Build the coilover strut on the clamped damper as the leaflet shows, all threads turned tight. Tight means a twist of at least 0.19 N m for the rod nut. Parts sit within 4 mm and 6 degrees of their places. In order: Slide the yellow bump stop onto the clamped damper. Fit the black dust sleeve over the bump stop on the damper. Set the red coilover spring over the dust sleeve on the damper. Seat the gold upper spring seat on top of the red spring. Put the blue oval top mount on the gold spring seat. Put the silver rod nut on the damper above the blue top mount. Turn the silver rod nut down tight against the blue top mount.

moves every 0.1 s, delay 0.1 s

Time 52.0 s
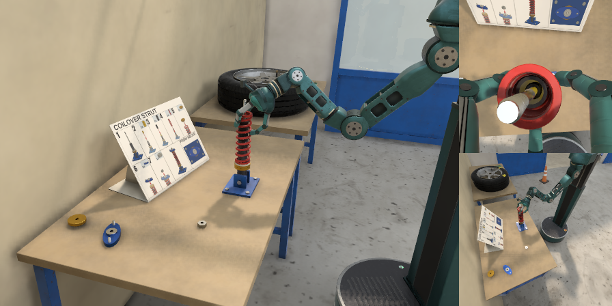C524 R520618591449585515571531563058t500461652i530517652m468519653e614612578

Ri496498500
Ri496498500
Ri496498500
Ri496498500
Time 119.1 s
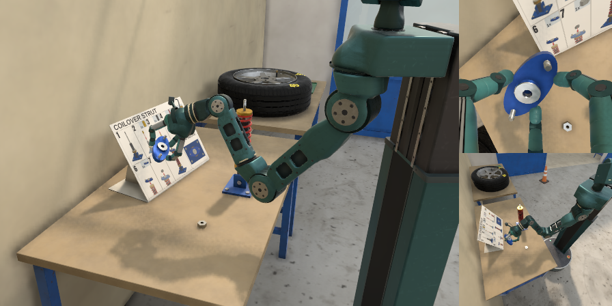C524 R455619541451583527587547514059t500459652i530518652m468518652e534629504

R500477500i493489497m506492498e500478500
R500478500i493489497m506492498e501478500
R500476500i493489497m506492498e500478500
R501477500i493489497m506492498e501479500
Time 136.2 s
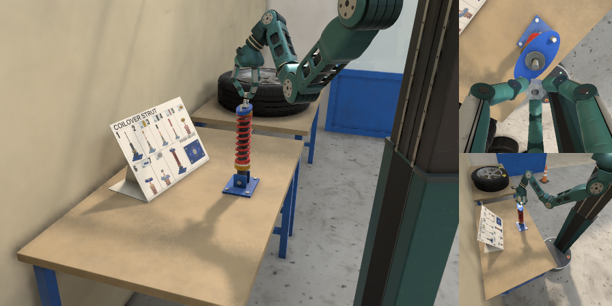C524 R521587584500600500599500486022t500481652i516509652m483510652e557567531

R497502505
R494505514
R493507517
R495508512
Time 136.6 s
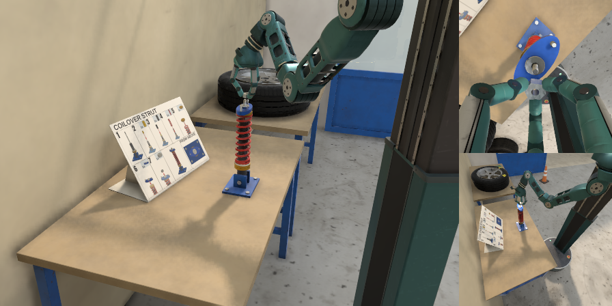C524 R520589589500600500599500486022t500481652i516509652m483510652e556565533

R497508506
R499508502
R500507500
hold
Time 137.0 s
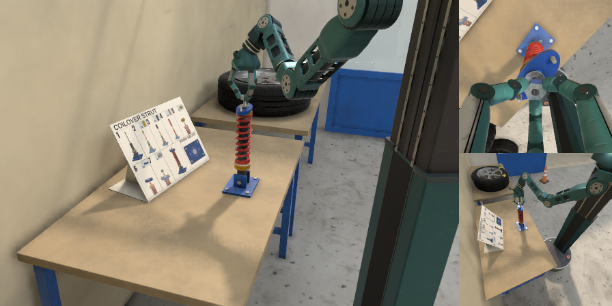C524 R519591591500600500599500486022t500481652i516509652m483510652e556565533

hold
R501502498
R501501496
R501502496
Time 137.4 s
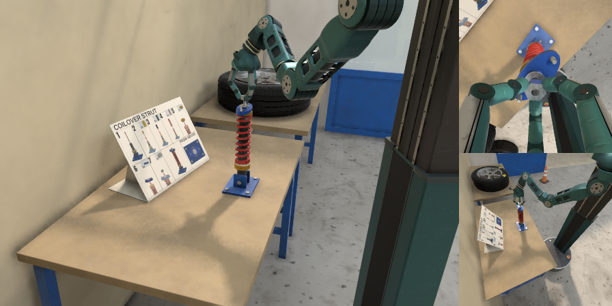C524 R519591590500600501599500486022t500481652i516509652m483510652e556566533

R501503498
hold
hold
R500500499
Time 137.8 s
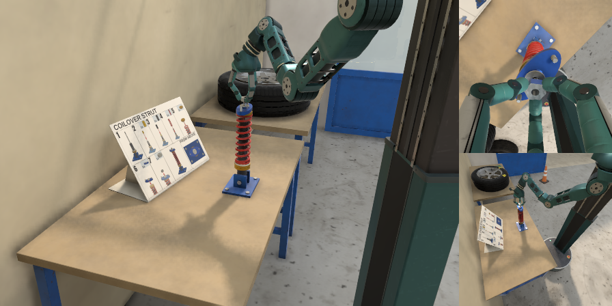C524 R519592590500600501599500486022t500481652i516509652m483510652e556566532

hold
R500501499
R500503499
R500505500
R500506501
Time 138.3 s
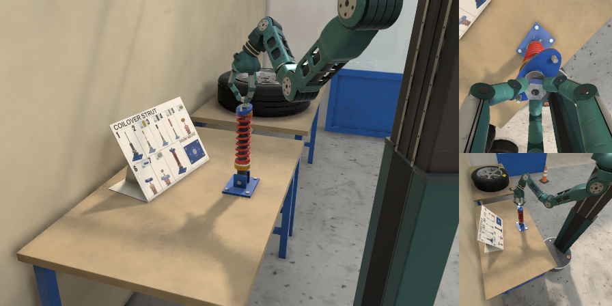C524 R519593590500600500599500486022t500481652i516509652m483510652e556566532

R500506501
R500504501
hold
hold
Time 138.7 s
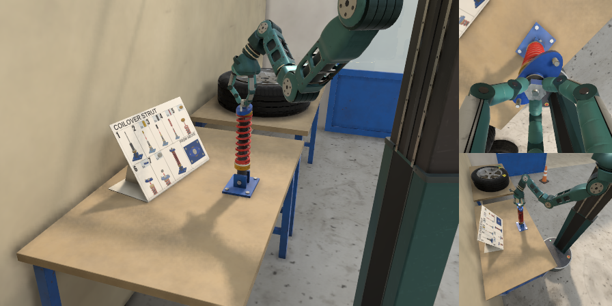C524 R519595590500600500599500486022t500481652i516509652m483510652e556567532

R500501501500519500500t500510496i487492493m513493494
R500501501500539500500t500507497i490494495m510494496
R500501500500549500500t500502499i497498499m504498499
R499501500500546501500t500499500i501500500m500500499
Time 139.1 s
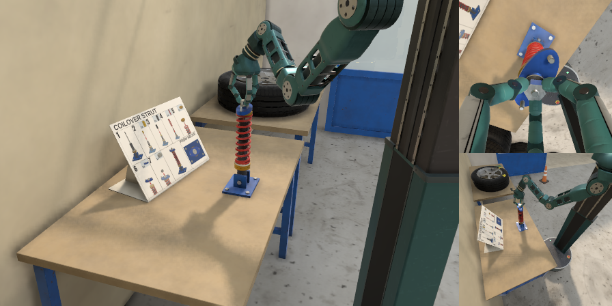C524 R519595590500600500588500453022t500481652i516509652m483510653e555570528

R499501501501531500500t500499500i502501500m499501500
R499502501501510500500t500498500i502501500m498501500
R499501501500480500500t500497500i502501500m498501500
R500500500500456500500t500496500i503502500m497502500
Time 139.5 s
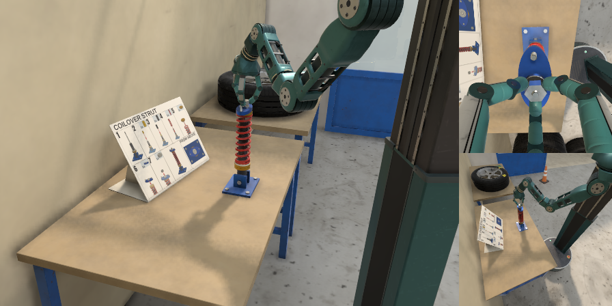C524 R519595590500600500569500428027t500479652i518510652m481511653e555571526

R501499501500444500500
R501500501500442500500t500503500i497498500m503498500
R500500501500443500500t500505500
R499500500500447500500m505497500
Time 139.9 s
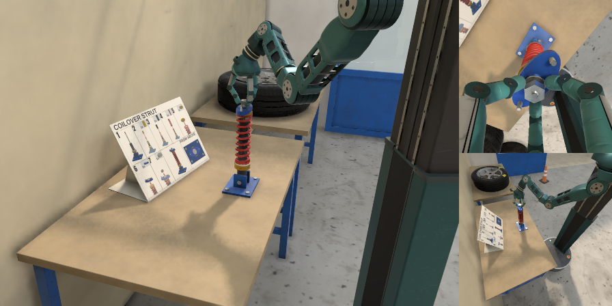C524 R519596590501600501600500497029t500477652i519511653m480512653e556564534

R500499500500465500500t500499500i495497500m502499500
R500499500499488501500m500500499
R500500500499519501500t500504499i497498499m505497498
R500500500500544500500t500508497i493496495m510494495
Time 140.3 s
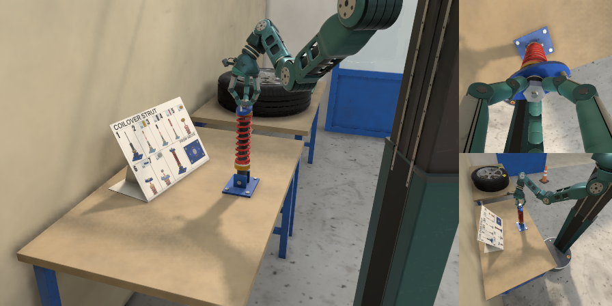C524 R519595591500600500594500534025t500478653i516509653m481511653e556561537

R500500499500557500500t500511496i490494494m514492494
R499499499500558500500t500508497i492495495m510494495
R499499499501558500500t500502500i497499500m503498499
R499499500501553500500t500498500i501500501m499501500
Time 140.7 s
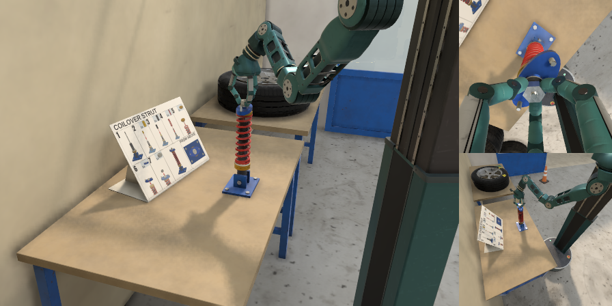C524 R519596590500600499591499458022t500480652i515508652m482510653e556570528

R498499500501535501500t500497500i501501501m498501500
R498501500501512500500t500497500i502501500m498501500
R499502500500481499500t500497500i502501499m498501499
R500501500500456499500t500496500i503502499m496502500
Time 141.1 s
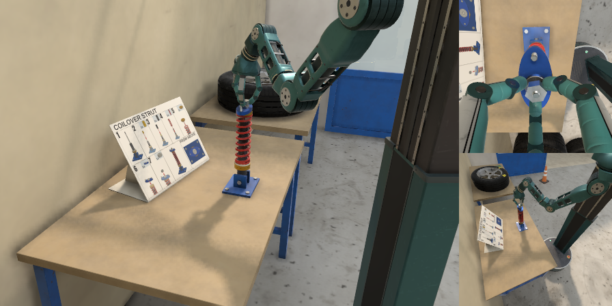C524 R519596590500600500569501427028t500477653i518510653m480512653e555571526

R501500501500444500500t500498500m498501500
R501500500500441500500t500504500i497498500m503498500
R501499500500442500500m505497500
R500499500500447500500t500505500i495497500
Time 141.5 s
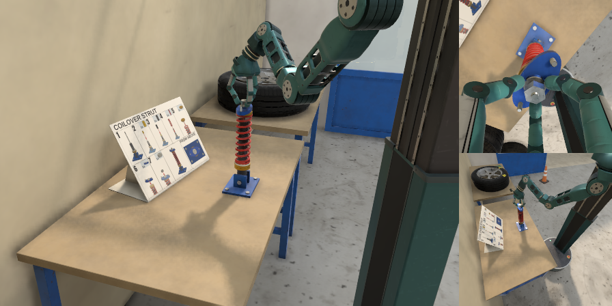C524 R519596590501600501600499507028t500478653i518510653m480512653e556564534

R500500500499465500500t500500499i495497500m505497500
R500500500499488501500t500499500i497498500m505497500
R500500500500520500500t500505498i495497497m506497497
R500500500500544500500t500509497i490494494m510494494
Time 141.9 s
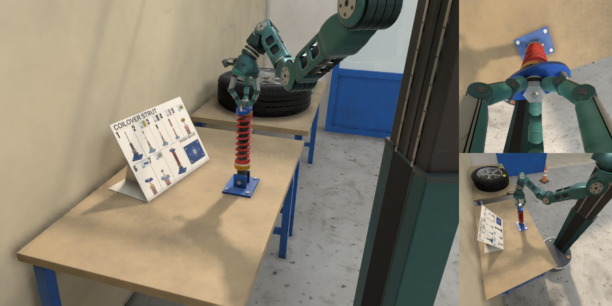C524 R519596591500600500594500534024t500478652i516509654m482510654e556561536

R499500499500556500500t500512495i487493492m513492492
R499499499500559501500t500509497i490494495m510494495
R499499500501558501500t500502499i497498499m503498499
R498499500501553500500t500498500i501501500m499500500
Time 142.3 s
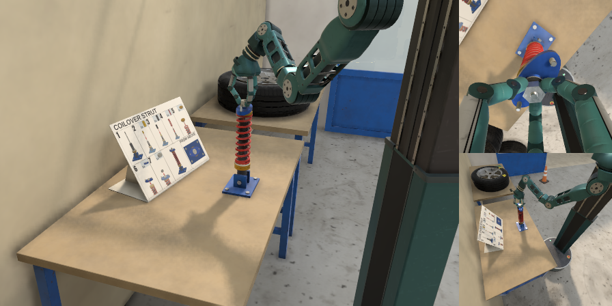C524 R519596590500600499591500458022t500480652i515508652m483510653e556570528

R498499500501535500500t500497500i502501500m499501500
R498500501501512500500t500497500i502501500m498501500
R499501500500481499500t500497500i501501500m498501500
R500501500500456499500t500496500i502501500m497502500
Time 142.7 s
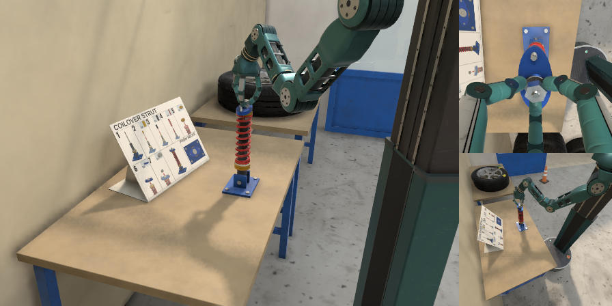C524 R519596590500600500569501427029t500477652i518510653m480512653e555571526

R501500500500443500500t500499500i502501499
R501500501500442500500t500503500i496498499m504498499
R500499501500443500500i495497499m506497499
R500500500500447500500t500504500
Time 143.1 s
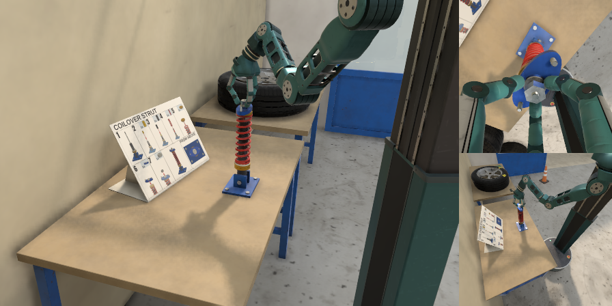C524 R519596590501600501600499497029t500476652i518510653m479512653e556564534

R500500500500465501500t500504500i500500499m500500499
R500500500499489501500t500505500i501501500
R500500500499519500500t500501500i497498499m504498499
R500499500500544500500t500505498i491495497m510494497
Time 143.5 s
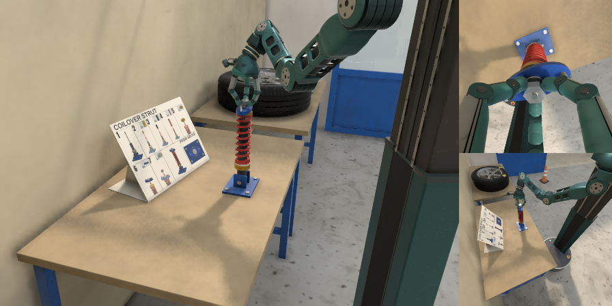C524 R519596590500600500594500534025t500480653i517510652m480511652e556561536

R500500499500556500500t500509495i486492493m515492494
R500500499500558500500t500508496i489494495m511493495
R499500500500558500500t500502499i497498498m503498498
R499499500501553500500t500499501i501501500m498501500
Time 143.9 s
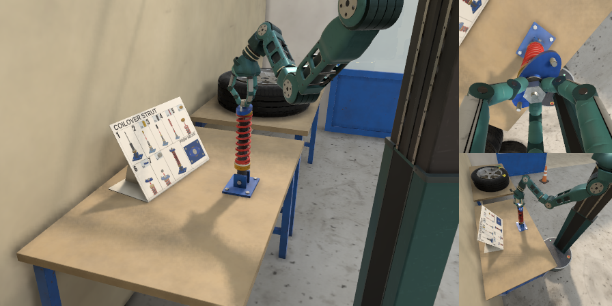C524 R519596590500600499591499458022t500480652i515509652m482510653e556570528

R499499500502535500500t500497501i502501500m498501500
R499500500501516500500i502501500m498501500
R499500500t500497500i502501500m498501500
Rt500496500i503502500m496502500
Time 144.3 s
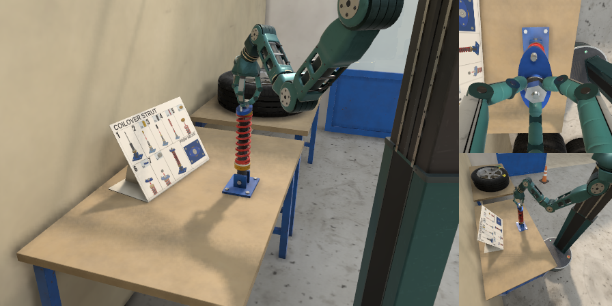C524 R519596590500600500565500424028t500477653i518510653m480512653e554572525

hold
Ri503502500m499501500
R500500500500496500500m501500500
R500500500500477500500t500501500
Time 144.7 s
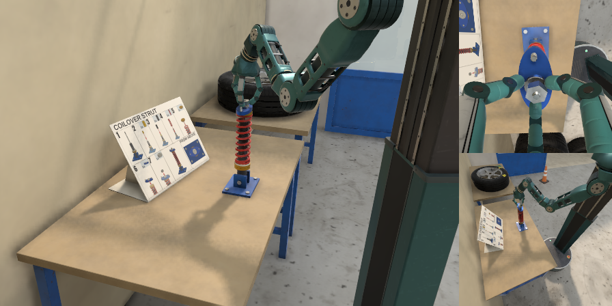C524 R519596590500600500566500425035t500474653i521512653m477513653e554572525

R501500500500456500500
R501500501500444500500
R501500501500442500500t500504500i497498500m503498500
R500499500500442500500t500506500i495497500m505497500
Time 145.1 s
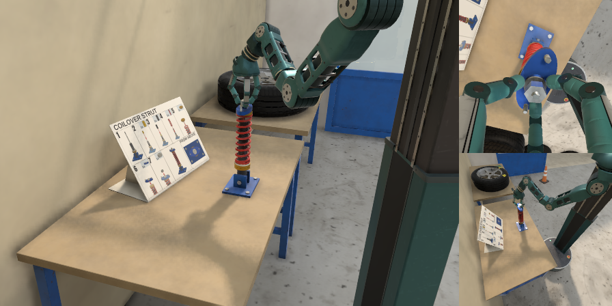C524 R519596590501600500597500476035t500475653i522513653m478513653e556567532

R499499500500446500500t500506500
R500500500500465501500t500501499i495497499m505497499
R500500500499489501500t500500499i495497499m501500499
R501500500499520500500i495497500
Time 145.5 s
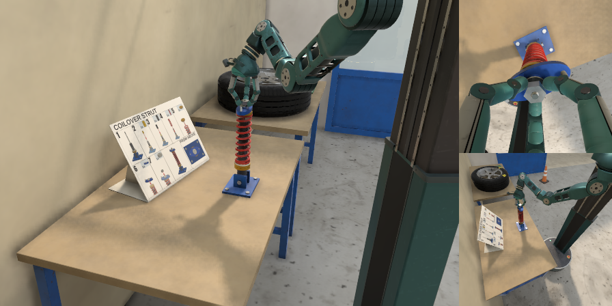C524 R519596590500600501593500537025t500479653i517510653m482511653e556560537

R500500500500544500500t500504499i497498499m505497498
R500500499500556500500t500509497i494496496m510494496
R500500499500558500500t500508497m509495496
R499500500500558500500t500502499i498499499m502499499
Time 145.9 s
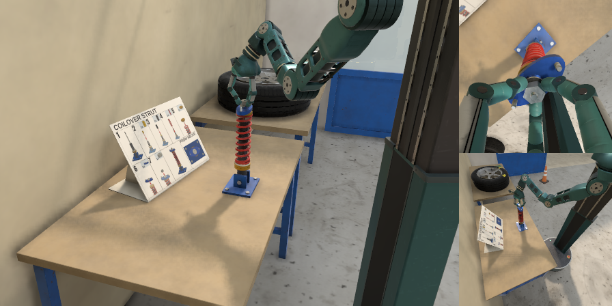C524 R519596590500600500595500468023t500480653i515509652m482510653e556568530

R499499500501554500500t500498500i500500501m498501500
R499499500501535500500t500497500i501501501m498501500
R499500500501511500500t500496500i501501500m498501500
R499500500500480500500t500496500i502501500m498501500
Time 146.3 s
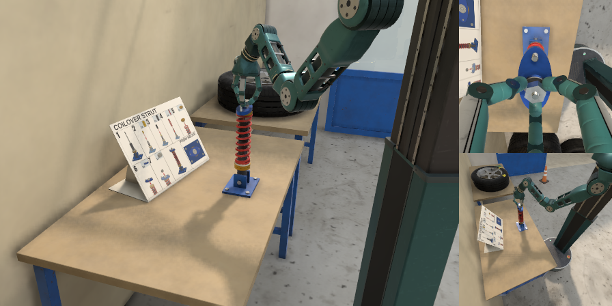C524 R519596590500600500567500425028t500477652i517510653m479512653e554572525

R500500500500456499500i502501500m497502500
R500500500501444500500i502501500m498501500
R500500500500442500500t500503500i496498499m504498500
R501500501500442500500t500505500i494496499
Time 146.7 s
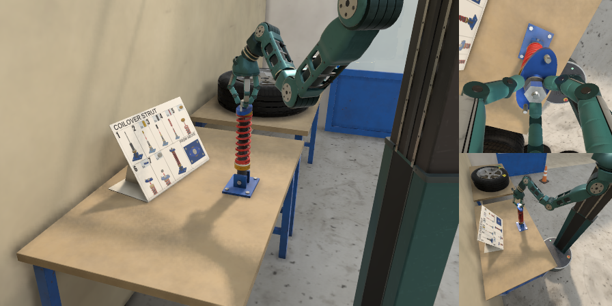C524 R519596590500600501597500477033t500474653i519511653m477513653e556567531

R500499501500447500500t500505500m505497499
R500500500499465501500t500505500i500500499m501499499
R500500499499488500500t500504498i495497497m505497497
R500500499500520500500t500507496i490494494m510494495
